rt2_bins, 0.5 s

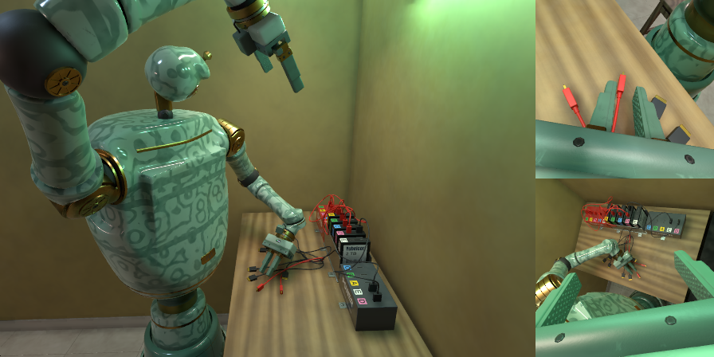R 367 21 691, 11 62 -78, 80 -52 -29, 110. L 218 201 53, -15 -77 -61, -98 19 0, 21. Base. Camera 645 -542 700, -46 82 -34, 88 48 -2

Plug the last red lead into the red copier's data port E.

0 128 128 128 128 128 128 0 126 109 109 128 128 128 207 128 128 128
